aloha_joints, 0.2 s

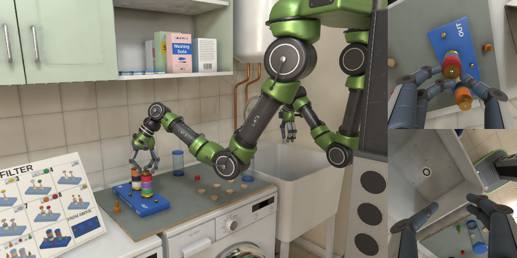R joints 7 1 137 -14 -99 -165, 444 -295 190, 0 0 -100, -87 49 0, 52, tips 0 -35 145, 12 34 147, -12 34 146. L joints 18 23 98 -27 -91 -142, 586 436 155, 0 -1 -100, 44 90 0, 19, tips 0 22 143, 12 -28 147, -12 -1 138. Torso joints 671. Base. Camera -408 932 546, 78 -59 -21, -60 -80 -3
[0.314, 0.408, 1.714, -0.476, -1.589, -2.474, 0.15, 0.000, 0.022, 0.143, 0.012, -0.028, 0.147, -0.012, -0.001, 0.138, 0.128, 0.011, 2.388, -0.249, -1.730, -2.886, 0.42, 0.000, -0.035, 0.145, 0.012, 0.034, 0.147, -0.012, 0.034, 0.146, 0.671, 0.000, 0.000, 0.000]

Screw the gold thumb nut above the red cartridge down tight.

[0.294, 0.432, 1.672, -0.597, -1.680, -2.292, 0.36, 0.000, 0.030, 0.146, 0.012, -0.027, 0.146, -0.012, -0.039, 0.146, 0.127, 0.011, 2.389, -0.249, -1.731, -2.886, 0.42, 0.000, -0.035, 0.145, 0.012, 0.035, 0.147, -0.012, 0.035, 0.146, 0.670, 0.000, 0.000, 0.000]
